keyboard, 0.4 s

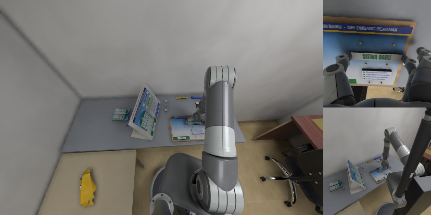R 315 951 472, 0 100 0, 100 0 5, 140, tips 0 -84 176, 30 110 167, 0 80 178, -30 110 168. Base. Camera 988, 0 83 56, 100 0 0

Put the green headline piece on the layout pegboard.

> r1 z8 thumb 0 -7 0 middle 0 7 -1
